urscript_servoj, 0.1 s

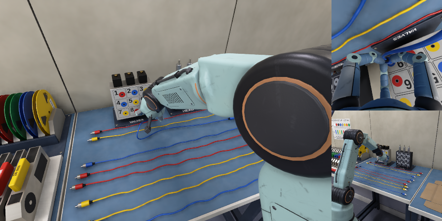R joints -10 11 100 -28 17 -1, 617 79 53, 66 0 -75, 62 56 55, 8, tips 0 -12 129, 13 8 133, -7 -4 129. Torso joints 107. Base. Head -18 38. Camera 72 184 488, 75 -24 -61, -31 -95 0
servoj([-0.1762, 0.1960, 1.7467, -0.4829, 0.3047, -0.0255])
rq_move(241)
set_thumb([0.000, -0.012, 0.129])
set_index([0.013, 0.008, 0.133])
set_middle([-0.007, -0.004, 0.129])
set_torso([0.107])
set_base([0.000, 0.000, 0.0000])
set_head([-0.3135, 0.6638])

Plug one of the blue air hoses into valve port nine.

servoj([-0.1674, 0.2235, 1.7046, -0.4571, 0.3110, -0.0510])
rq_move(228)
set_thumb([0.000, 0.007, 0.116])
set_index([-0.017, -0.010, 0.101])
set_middle([0.017, -0.010, 0.104])
set_base([0.000, 0.000, -0.0003])
